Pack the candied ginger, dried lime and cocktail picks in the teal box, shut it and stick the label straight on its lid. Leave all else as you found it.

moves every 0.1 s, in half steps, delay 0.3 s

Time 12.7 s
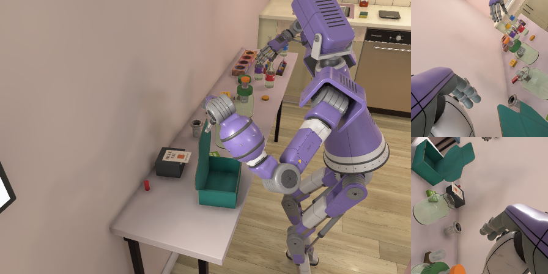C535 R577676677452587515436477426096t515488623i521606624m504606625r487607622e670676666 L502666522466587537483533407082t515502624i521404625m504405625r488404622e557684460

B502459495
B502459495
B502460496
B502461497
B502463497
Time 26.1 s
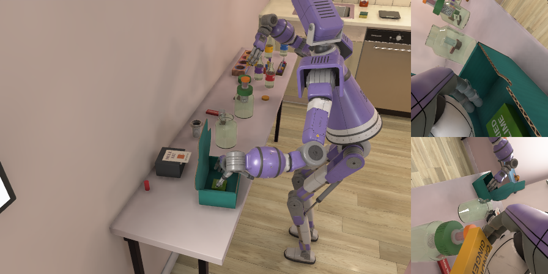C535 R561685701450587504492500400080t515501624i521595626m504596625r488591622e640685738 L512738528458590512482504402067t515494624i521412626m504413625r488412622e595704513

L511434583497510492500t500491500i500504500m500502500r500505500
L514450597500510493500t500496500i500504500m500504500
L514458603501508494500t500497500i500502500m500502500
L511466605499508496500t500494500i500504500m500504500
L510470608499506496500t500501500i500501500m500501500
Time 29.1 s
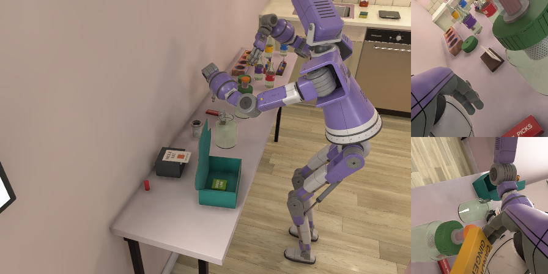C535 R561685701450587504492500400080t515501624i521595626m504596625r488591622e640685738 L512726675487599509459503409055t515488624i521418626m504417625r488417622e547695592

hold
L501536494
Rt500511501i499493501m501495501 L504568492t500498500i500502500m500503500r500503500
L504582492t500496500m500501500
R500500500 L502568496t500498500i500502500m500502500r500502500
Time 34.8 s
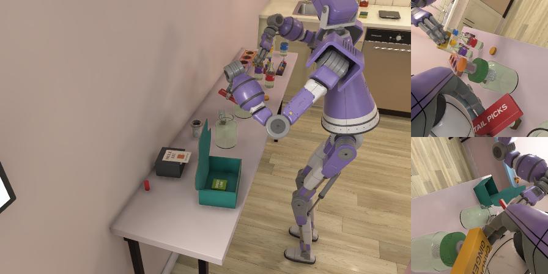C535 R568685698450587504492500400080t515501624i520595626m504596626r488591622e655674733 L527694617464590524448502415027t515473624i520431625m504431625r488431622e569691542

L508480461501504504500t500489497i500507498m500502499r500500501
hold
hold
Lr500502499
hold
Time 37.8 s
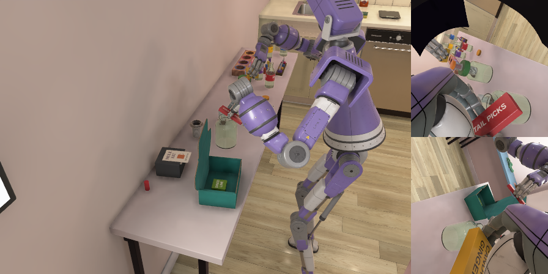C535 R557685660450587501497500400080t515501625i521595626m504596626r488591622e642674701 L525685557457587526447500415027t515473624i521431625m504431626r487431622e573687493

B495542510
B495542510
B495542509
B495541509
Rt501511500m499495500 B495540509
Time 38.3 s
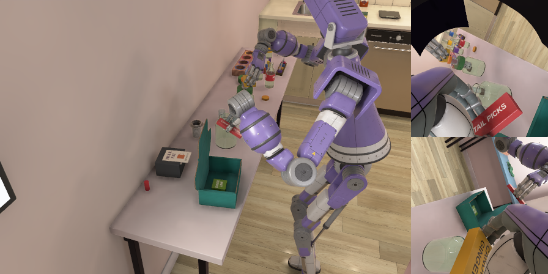C535 R551685639450587500500500400080t515501625i521595626m504596626r488591622e635674681 L523685535457587525450500414027t515473624i521431625m504431626r487431622e573687470

B496538509
B496537508
B496535508
B496532507
B497529507
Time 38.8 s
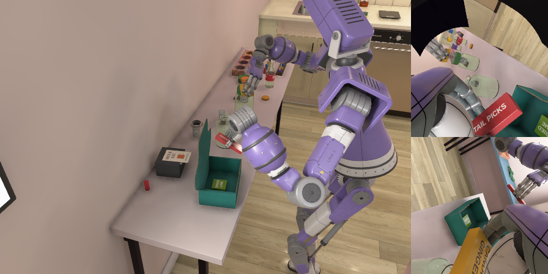C535 R546685615450587498504500400080t516501625i521595626m504596626r488591622e628674660 L521685511456587524453500412027t515473624i521431625m504431626r487431622e573687447

B497527506
B497525506
B497522505
B498519504
B498516504
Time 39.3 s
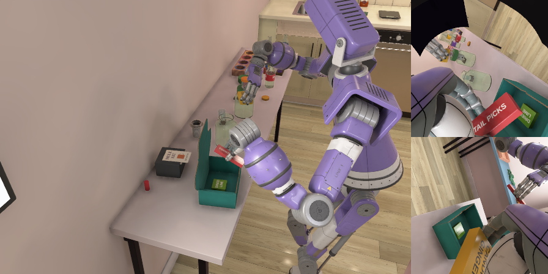C535 R542685597450587497506500400080t516501624i521595626m504596626r488591622e623674643 L520685492455587523455500411027t515473624i521431625m504431626r487431622e574687429

B499512503
B499508502
B499505501
hold
Rt499511501m501496500
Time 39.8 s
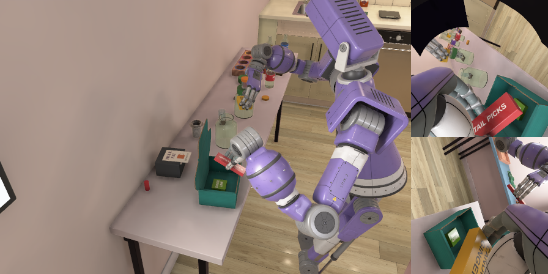C535 R540685586450587496508500400080t516501624i521595626m504596626r488591622e621674634 L519685480455587522456500410027t515473624i521431625m504431626r487431622e575687419

hold
hold
hold
R486522465497506500500
R472544434496514498500
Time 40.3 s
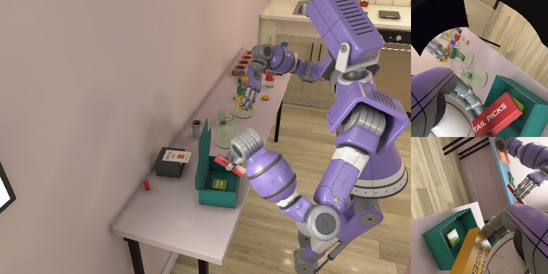C535 R540685585450587496508500400080t515501625i521595626m504596626r488591622e620674633 L520685479455587522456500410027t515473624i521431625m504431626r487431622e575687418

R464558414494516499500
R464558417496514501500
R464560417497512500500
R463556420498510501500
R464556417498510501500
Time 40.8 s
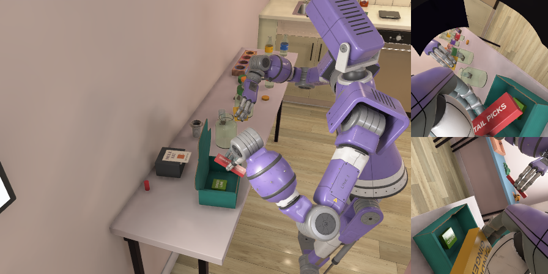C535 R534694572451587498499497400080t515500625i521595626m504596626r488591622e616680629 L519685479455587522456500410027t515473624i521431625m504431626r487431622e575687418

R461556414498508501500 Lt500489498m500504499r500501500
R460556415498508501500
R460554415498508501500
R461554416498508501500
R459554418501508502500e467538422
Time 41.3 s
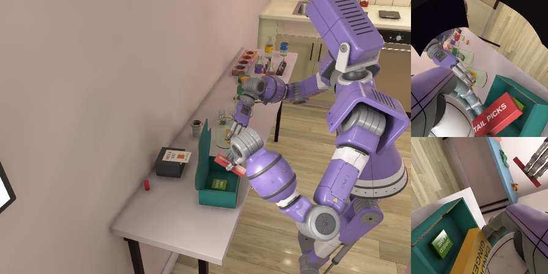C535 R525708552451587501491496401080t515500625i521595626m504596626r488591622e605692615 L520685479455587522456500410027t515473624i521431625m504431625r487431622e575687418

R461560424501508502500
R466562430501508502500
R480544455501506502500t501512500m500496500
hold
hold
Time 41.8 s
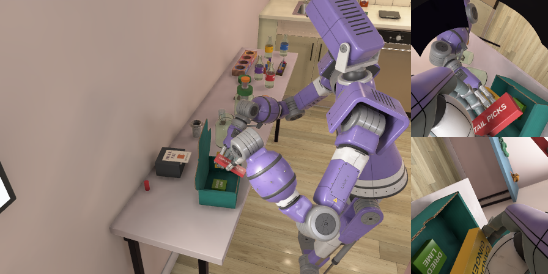C535 R515721533451587504484496401080t515500625i521595626m504596626r488591622e596702597 L520685479455587522456500410027t515473624i521431625m504431625r487431622e575687418

hold
hold
hold
R498500501
hold
R498500501
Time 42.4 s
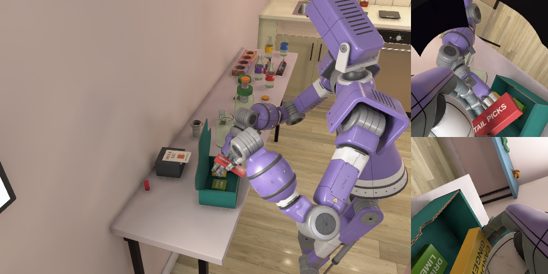C535 R513727528450587506482496402080t515501624i521595626m504596626r488591622e595704592 L520685479455587522456500410027t515473624i521431625m504431625r487431622e575687418

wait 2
R499522498
R499544498
R499560498
R499560498
R502558499
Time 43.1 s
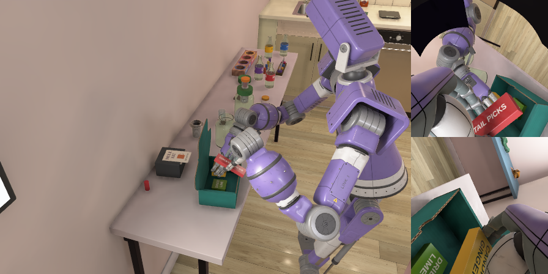C535 R512728528450587506482496402080t515501624i521595626m504596626r488591622e595704591 L520685479455587522456500410027t515473624i521431625m504431625r487431622e575687418

R502550499
R500540500
R500528500t500509501i500495500m500497500
Rt500503500i500498500m500499500
Rt500499500i500501500m500501500r500501500
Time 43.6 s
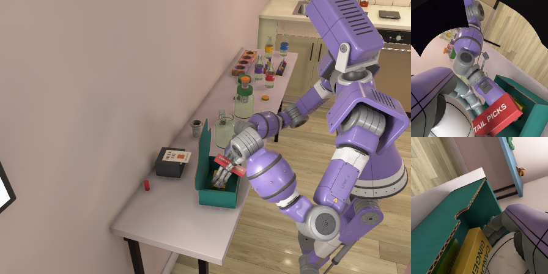C535 R512742527450587506482496402080t515501624i521595626m504596626r488591622e599707590 L520685479455587522456500410027t515473624i521431625m504431625r487431622e575687418

Rt500499500i500502500m500501500r500502500
Rt500499500m500502500r500503500
Rt500498500i500502500m500503500r500503500
Rt500494500i500503500m500505500r500507500
Rt500494500i500504500r500508500
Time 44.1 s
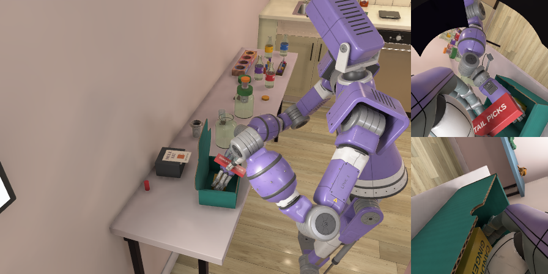C535 R512746527450587506482496402083t515499624i521597626m504597626r488592622e599707589 L520685479455587522456500410027t515473624i521431625m504431625r487431622e575687418

Ri500503500m500501500
Ri500501500r500503500
Ri500499500
hold
Lt499489497m500503498
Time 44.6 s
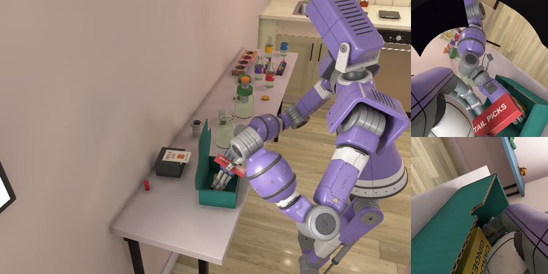C535 R512746527450587506482496402094t515492624i521602626m504602626r488600622e599707589 L520685479455587522456500410027t515473624i521431625m504431625r487431622e575687418

hold
hold
R500474500 L502528532500494493500
R500444500 L500558563497488487500
R498414501 L503574583497486482500
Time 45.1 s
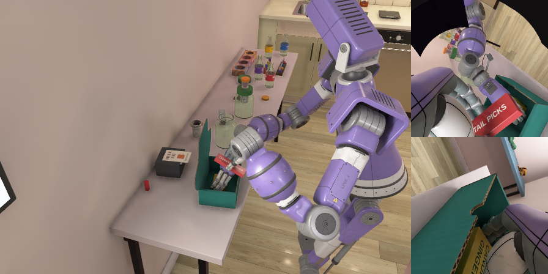C535 R512746527450587506482496402094t515492624i521601625m504601626r488602622e599707589 L520685479455587522456500410027t515473624i521431625m504431625r487431622e575687418

R503404508 L504570580495488484500
R513406530500494500500 L505570582497488482500
R527422558503490500500e504474555 L498568582497490482500
R534436577503488500500 L490564586498490484500
R538444582502488499500 L480562586496490485500e479526574
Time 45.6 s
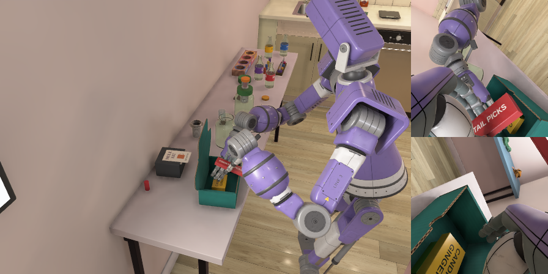C535 R512731528450586506482496402094t515492624i521601625m504601626r488602622e596705592 L520698493463591516464502407027t514473624i521431625m504431625r487431622e573693425

R540446585502490499500 L473560584496490485500
R541444587502490499500 L465560582496490485500
R541446582500490500500 L463564574497488482500
R538444582500492500500 L465564562495488481500
R538442582502492499500 L476544538497492487500
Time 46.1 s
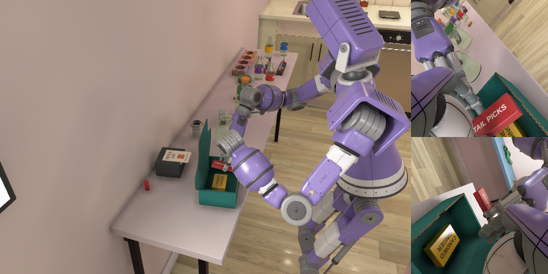C535 R522712548449586503492498400094t515492624i521601625m504601626r488602622e601697609 L517717517477597509474503403027t514473624i521431625m504431625r487431622e568700443

R538438582502490499500 L489516516
R538438582502490499500e539450548
R538440582500490497500
R535444584500488497500
R531446582502490499500
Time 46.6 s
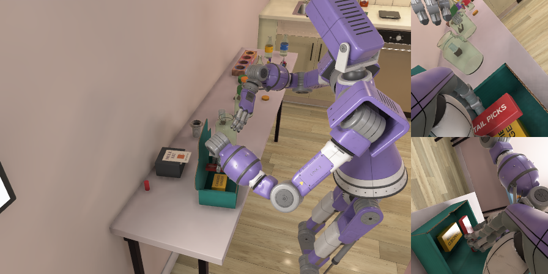C535 R532697569449586499500499400094t515492624i521601625m504601626r488602622e611684625 L512727528487599505481503402027t514473624i521431625m504431625r487431622e563700456

R520466553502494499500 Lt501489497i500506499m500503500
R507488520
hold
R497500500500500500500
L500500500
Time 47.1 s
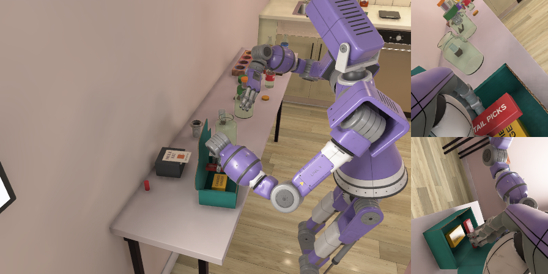C535 R540685586450587496508500400094t515492624i521601625m504601626r488602622e621672634 L512727528487599506481503402027t515473624i521431625m504430625r487431622e563700456

hold
hold
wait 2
L501500502
hold
hold
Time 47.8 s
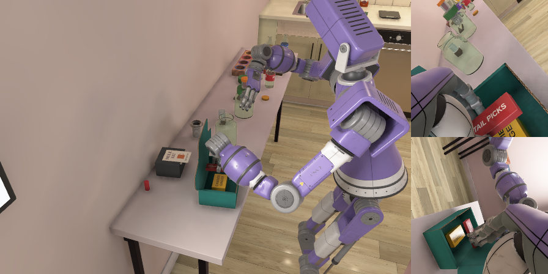C535 R540685586450587496508500400094t515492624i521601625m504601626r488602622e621672634 L512727527487599506481503402027t515473624i521431625m504430625r487431622e563700456

hold
L496524501
L492548503
L494562502
L498556501
L500546500
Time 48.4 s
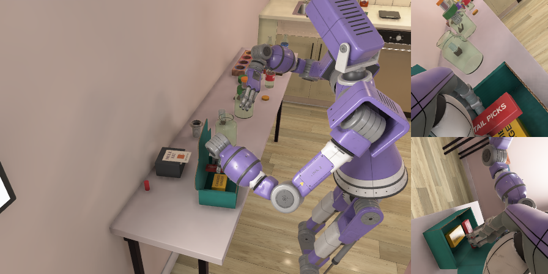C535 R540685586450587496508500400094t515492624i521601625m504601626r488602622e621672634 L511728528487599506481503402027t515473624i521431625m504430625r487431622e563700456

L500532500t500492498i500505499
Lt500497500i500502500m500501500r500501500
L500506500t500501500i500499500m500499500r500499500
L500500500t500501500i500499500m500498500r500498500
Lt500501500i500498500m500498500r500497500
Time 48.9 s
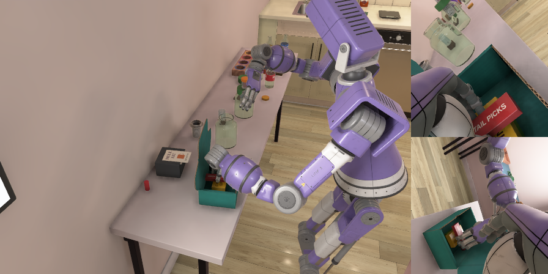C535 R540685586450587496508500400094t515492624i521601625m504601626r488602622e621672634 L511742528487599506481503402027t515473624i521431625m504430625r487431622e566703458

Lt500502500i500497500m500497500r500497500
Lt500505500i500496500m500496500r500495500
Lt500505500r500495499
Lt500504500r500497499
hold
